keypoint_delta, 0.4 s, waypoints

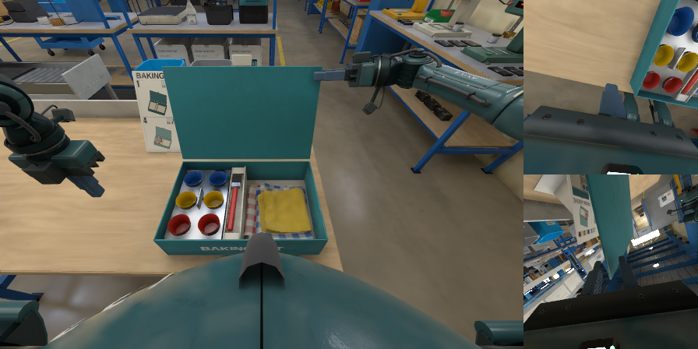R 151 214 535, -95 16 26, -30 -26 -92, 29. L -358 339 251, 1 100 0, 100 -1 1, 0. Base. Head 0 49. Camera 551, 0 75 66, 100 0 0

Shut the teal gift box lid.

R502495473495488494500499500 L500500500 B500500500 E501500
